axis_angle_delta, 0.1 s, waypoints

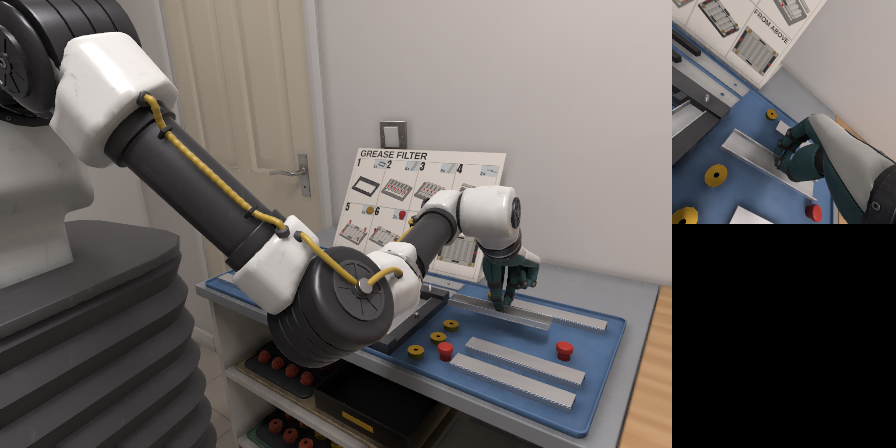R 490 -487 905, 0 0 -100, 99 -16 0, 0, tips 15 41 124, 24 53 125, 6 53 125, -10 40 60, -21 40 54. Base. Camera -228 -594 1284, 82 49 -30, 49 -87 -7

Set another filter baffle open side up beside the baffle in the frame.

position: -0.5 2.5 1.7; rotation: -0.05 -0.01 1.00 9.8; gripper: 0.0; thumb: 0.2 1.2 -0.4; index: -0.1 -0.6 -0.2; middle: 0.0 -0.6 -0.3; ring: 0.0 0.1 -0.3; little: 0.0 0.0 -0.2
base: 0.0 0.0 0.0
